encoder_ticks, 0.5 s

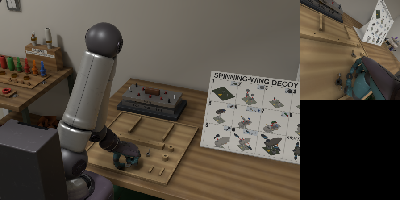R joints 22 28 29 147 -119 44 158, 354 -47 6, 1 -1 -100, 74 -67 1, 9, tips 18 29 107, 18 63 108, 6 44 67, -10 41 59, -21 40 54. Torso joints 686. Base. Camera -688 -551 943, 81 32 -49, 36 -93 -1
2297,2370,2372,3719,697,2546,3851,9,18,29,107,18,63,108,6,44,67,-10,41,59,-21,40,54,686,0,0,2048

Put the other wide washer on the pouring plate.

2314,2311,2359,3664,745,2450,3709,0,18,33,105,19,57,106,6,45,65,-11,42,58,-21,40,53,686,0,0,2048
